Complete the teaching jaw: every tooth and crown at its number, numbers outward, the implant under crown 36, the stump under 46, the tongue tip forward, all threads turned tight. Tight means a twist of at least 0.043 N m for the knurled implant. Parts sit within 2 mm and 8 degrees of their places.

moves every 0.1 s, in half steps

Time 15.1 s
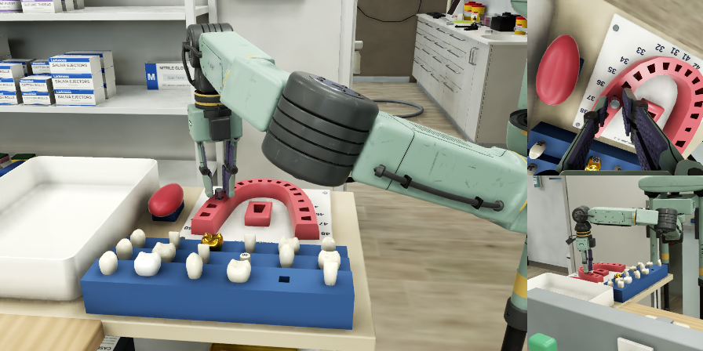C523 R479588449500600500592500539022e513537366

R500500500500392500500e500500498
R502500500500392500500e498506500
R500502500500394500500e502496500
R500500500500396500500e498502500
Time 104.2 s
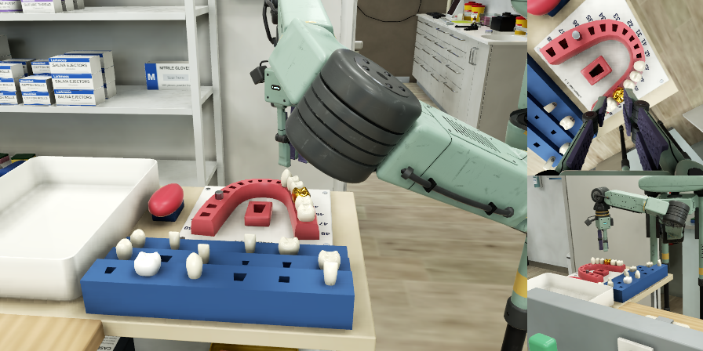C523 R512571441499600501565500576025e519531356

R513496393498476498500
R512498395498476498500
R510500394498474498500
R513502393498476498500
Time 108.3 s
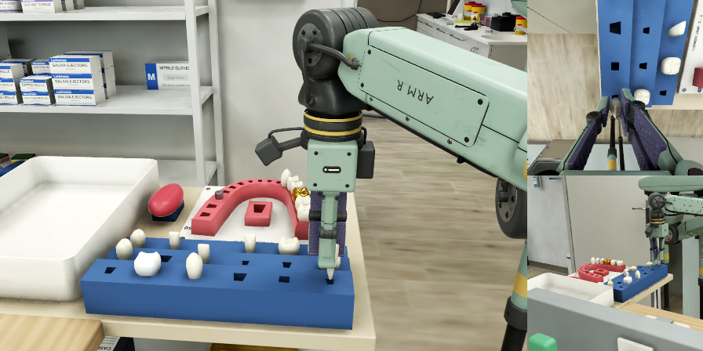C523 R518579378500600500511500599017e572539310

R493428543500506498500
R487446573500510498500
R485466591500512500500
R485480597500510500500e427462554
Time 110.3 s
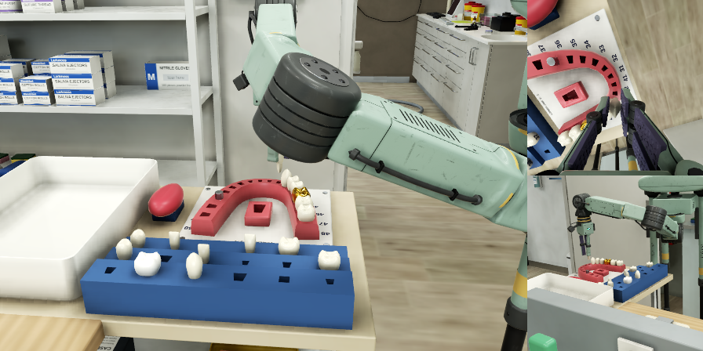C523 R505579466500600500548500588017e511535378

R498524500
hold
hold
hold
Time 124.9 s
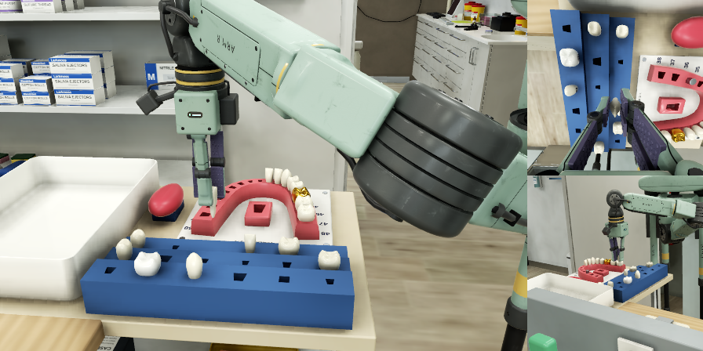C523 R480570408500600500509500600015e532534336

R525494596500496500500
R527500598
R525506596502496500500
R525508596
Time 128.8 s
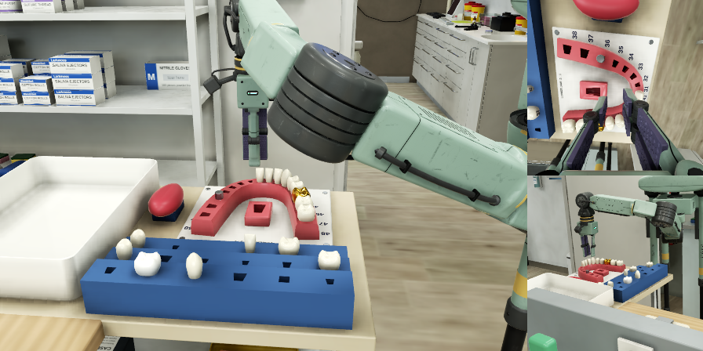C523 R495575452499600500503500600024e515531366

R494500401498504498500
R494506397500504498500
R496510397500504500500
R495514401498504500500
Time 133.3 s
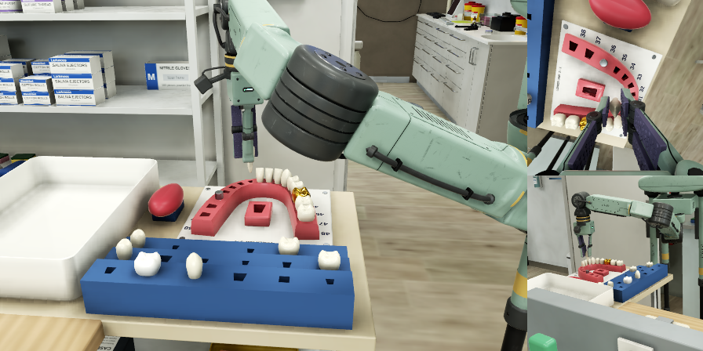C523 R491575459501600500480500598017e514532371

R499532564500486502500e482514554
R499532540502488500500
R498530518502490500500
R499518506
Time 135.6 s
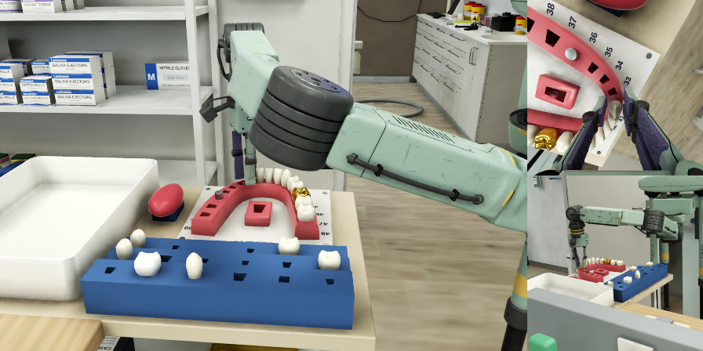C523 R491589467500600500471500596025e509538379

R498478500500502500500
R498454496500504500505
R497434477500506500500
R493428455500508500500
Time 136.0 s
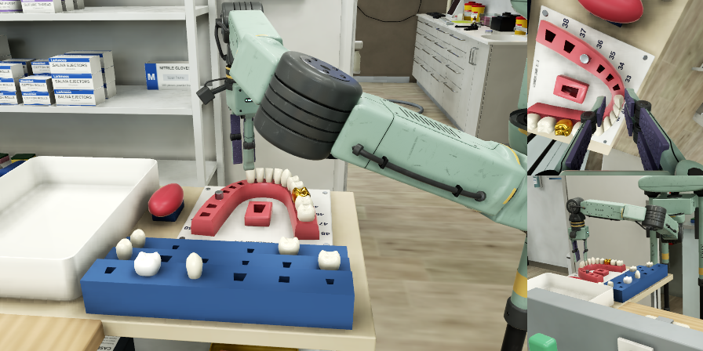C523 R490579464500600500474500597030e511534378

R486440428500510500500
R484460412500512500500
R481476401498512500500
R482486397498512500500e521514424
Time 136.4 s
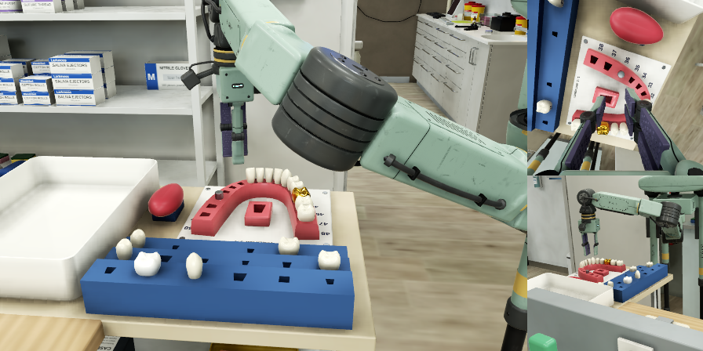C523 R487570444499600500483500598030e516531364

R480492397500512498500
R480496399498512498500
R482498399498512500500
R482500397498510500500
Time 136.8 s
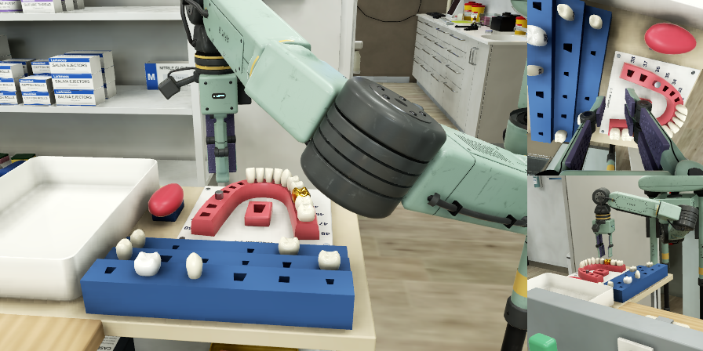C523 R483569422500600501492499600030e522535347

R482504397500510500500
R480508397498512500500e549500439
R480510397498512500500e551496446
R482510397498512500500
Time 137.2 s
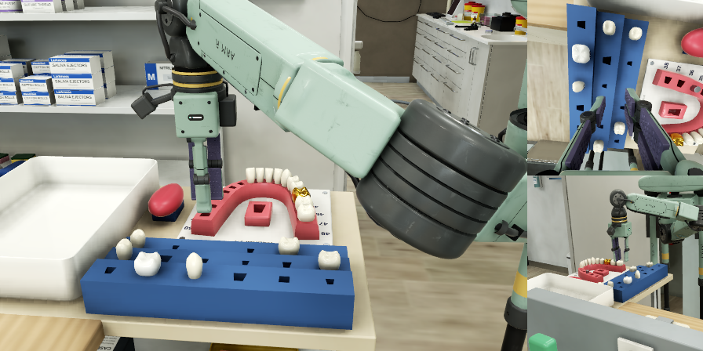C523 R478571399500600500500500600030e532537334

R483516407500512500500e537516456
R485520420500512500500e540500464
R490524445498510500500e531496475
R494526465498510500500
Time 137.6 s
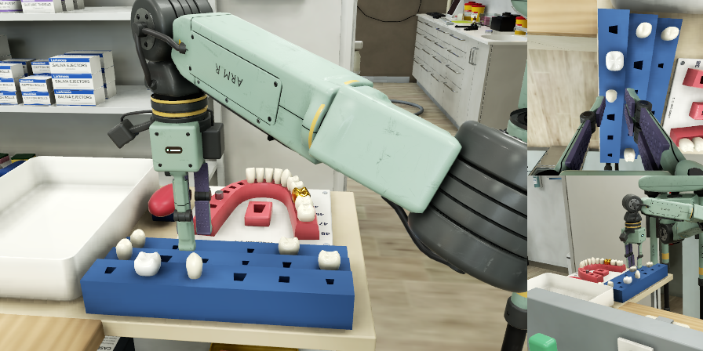C523 R476575384500600500509500600030e540539326

R498518486
hold
R500498500
hold
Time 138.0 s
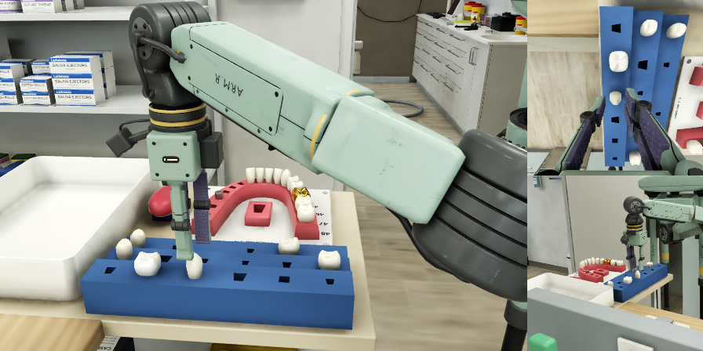C523 R475577382500600500511500599030e540540325

R500502500
R498516502
R498528502
R498532502
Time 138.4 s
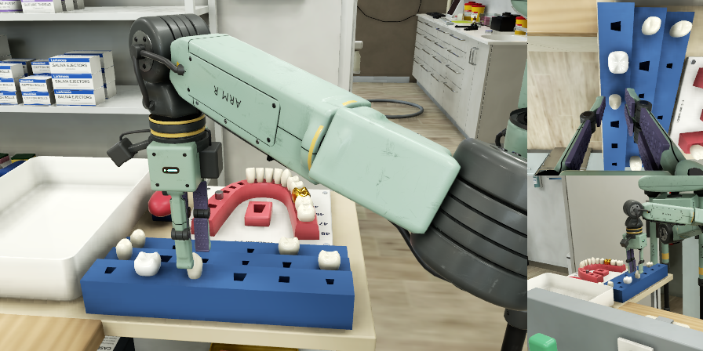C523 R475581383500600500511500599030e540541324

R500530500
R500524500
R500514500
hold
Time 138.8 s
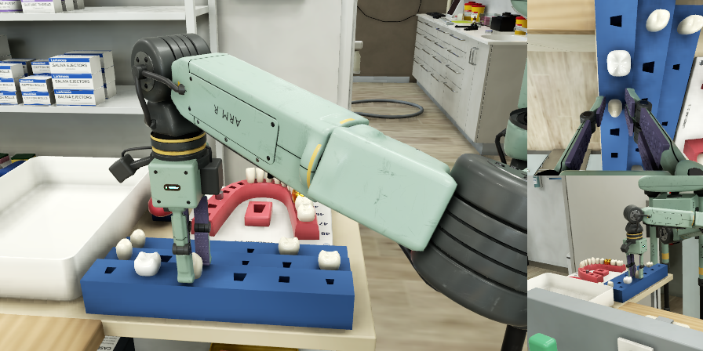C523 R475585383500600500511500599030e540544324

hold
R500500500500500500483
R500500500
hold
hold
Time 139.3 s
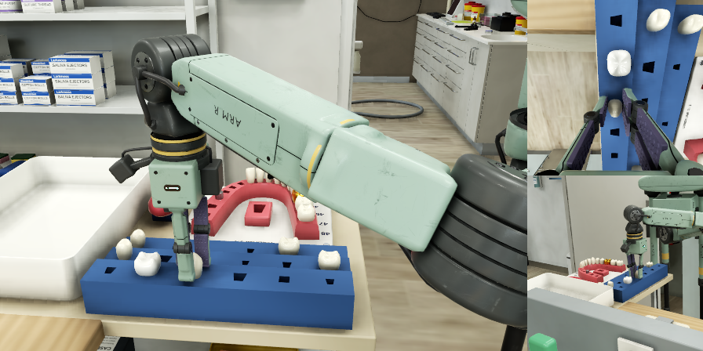C523 R475585383500600500510500599022e540544323

hold
hold
hold
hold
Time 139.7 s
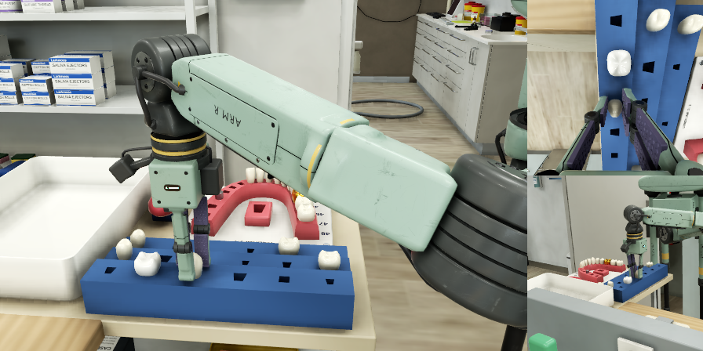C523 R475585383500600500511500599021e540544323

hold
hold
R500476500
R500450500
R501426506500498500500
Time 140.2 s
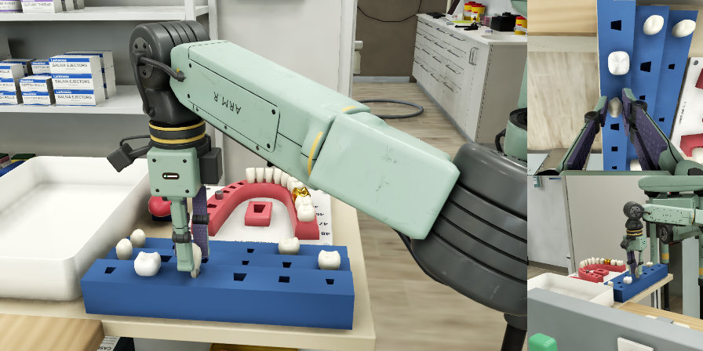C523 R475580383500600500511500599021e540541324

R502416516500494500500
R508438551500486500500
R512470588500478500500
R514494604500474500500
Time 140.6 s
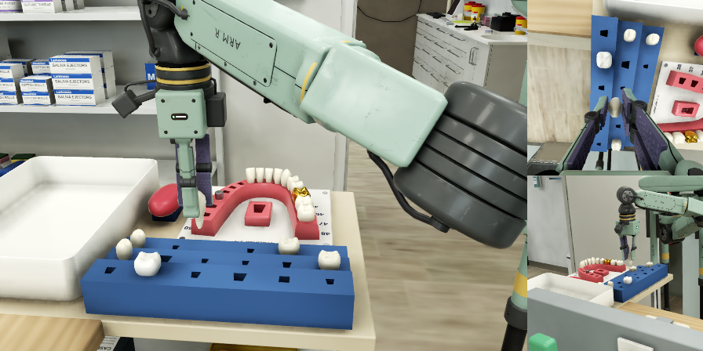C523 R476567391500600500503500600021e537532332

R516504605500474500500
R516508605500474500500
R515512609502474500500e453500557
R515514609502474500500e447516558
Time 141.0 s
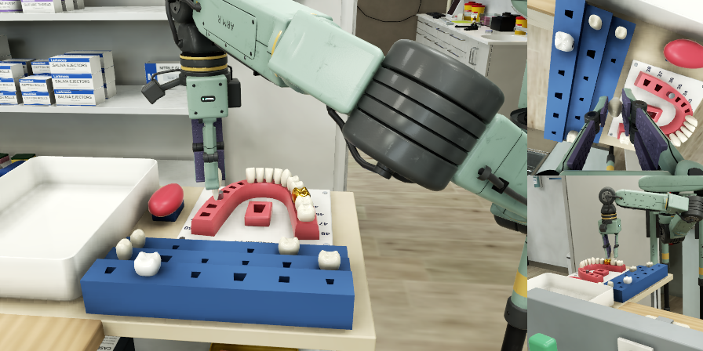C523 R480568417500600499480501598021e528528344

R514516602502474500500e457506561
R516518605502472500500e462498568
R516518605500474500500e455514571
R514520602500474500500e459516574
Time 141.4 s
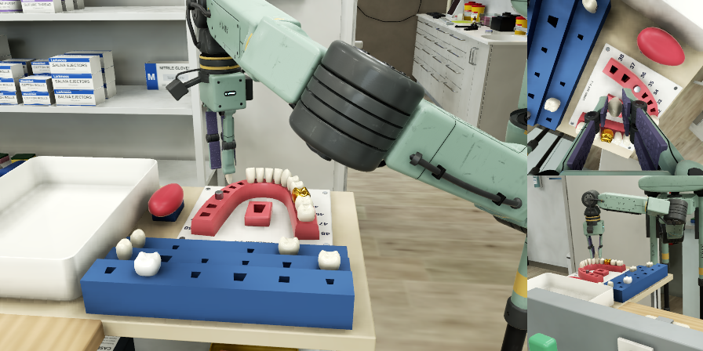C523 R484572440500600499461501592021e519530360

R512524600502474500500e469506577
R513526594502474502500e478502570
R511528576502474502500e477514560
R508532551502476500500e477530540
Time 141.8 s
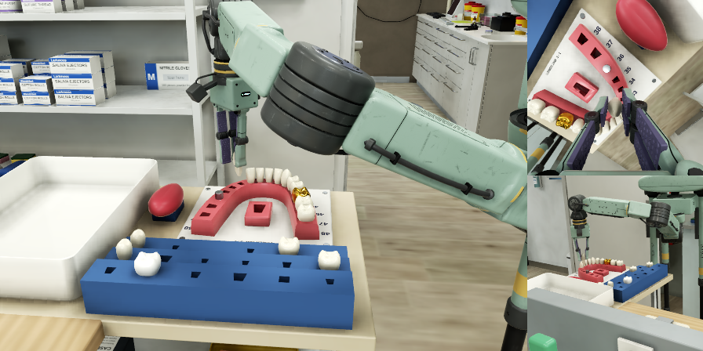C523 R487578460500600499443501582021e513532375

R503530527502482500500e484528518
R501518510502490500500
R500504502500496500500
hold
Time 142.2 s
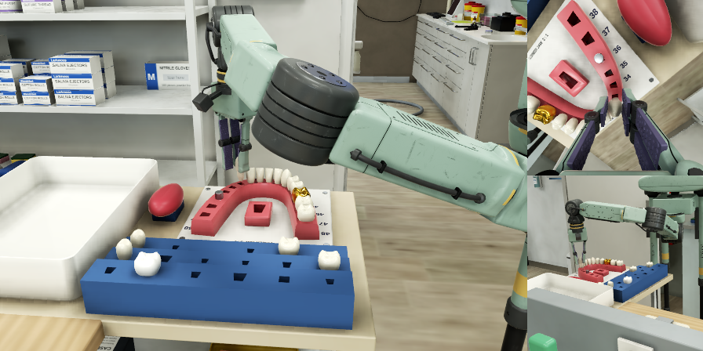C523 R487582464500600500436500577021e510535378

hold
R500512498
R500524498
R500530500
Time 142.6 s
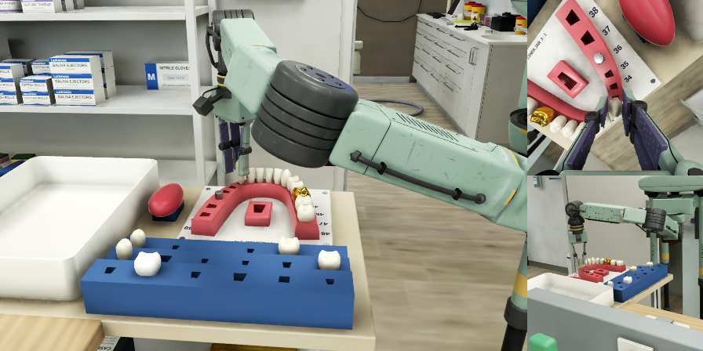C523 R487585464500600500436500577021e510536378

R500528500
R500520500
R500510500
R500504500
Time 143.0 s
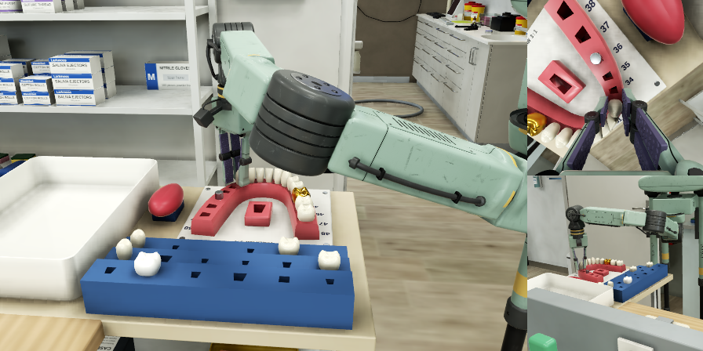C523 R487589464500600500436500577021e510538377

R500502500
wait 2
R500502500500500500510
R500502500500500500509
hold
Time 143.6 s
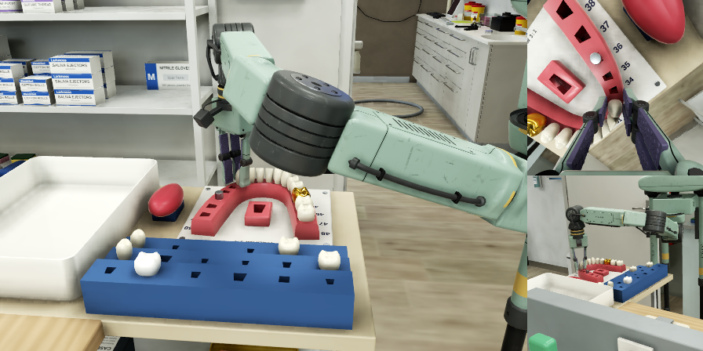C523 R487589464500600500436500577028e509538377

hold
hold
hold
R500478500500502500500
R498454496500506500500
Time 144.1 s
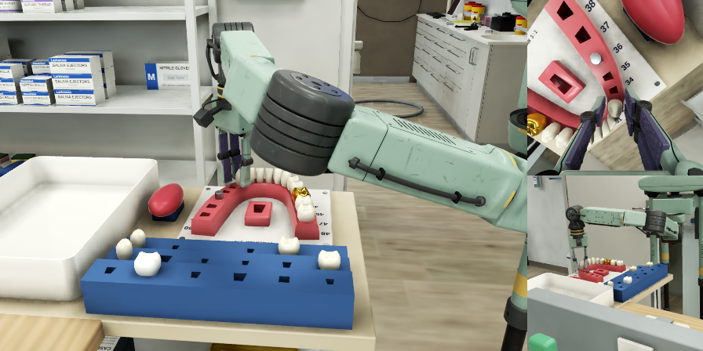C523 R487588464500600500436500577030e510538377

R488434480500514500497
R477428459500522500500
R463442435500524500500
R453464418500526500500
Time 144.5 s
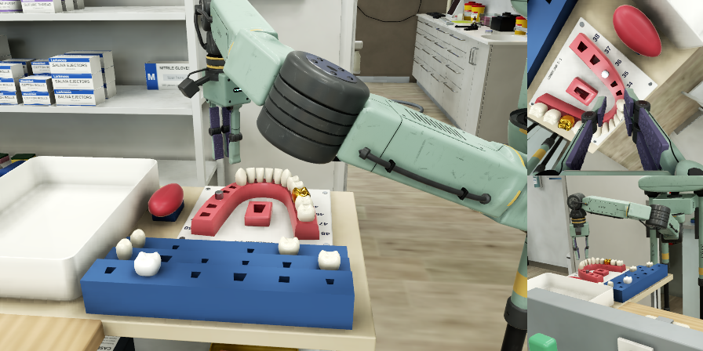C523 R482574455500600500448500585027e513533373

R448484411500526500500
R446492409500526500500
R448500409498526500500e510522451
R446506407498526500500
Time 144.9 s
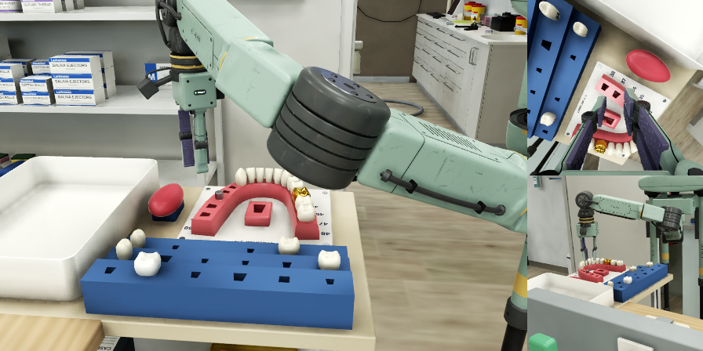C523 R471571435500600501466500594027e515536361

R448510407500526500500
R448512407500524502500
R448514407498526502500
R448518411498526500500e513506471
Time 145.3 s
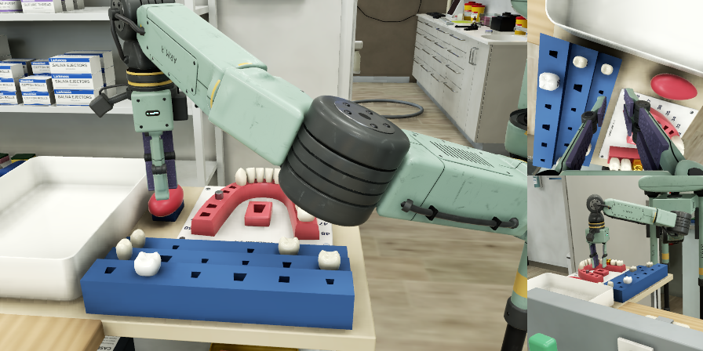C523 R459574415500600500485500599027e517541352

R453524420500526500500e513500475
R460524431500524502500e513502477
R472528448500526502500e506510483
R481530470498524502500e501518488
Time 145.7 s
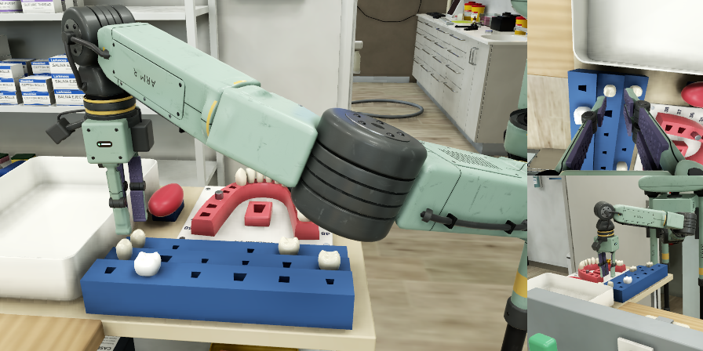C523 R450579400500600501504499600027e520542347

R491518487498514502500
hold
hold
R500500502500500500500
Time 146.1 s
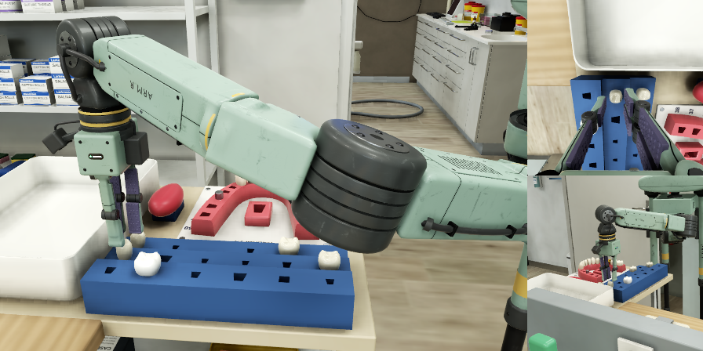C523 R449581398500600500511500599027e519544346

hold
R500504504
R500506504
R500512504
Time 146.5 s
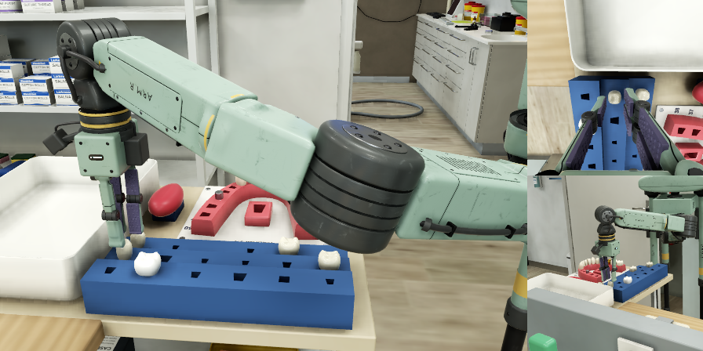C523 R449582399500600500511500599027e519544347

R500518502
R500522500
R500524500
R500518500
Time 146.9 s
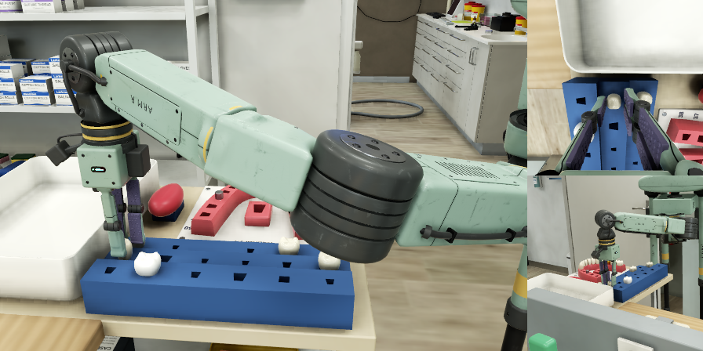C523 R449587399500600500511500599027e519546346

R500510500
R500504500
R500502500
R500500500500500500487
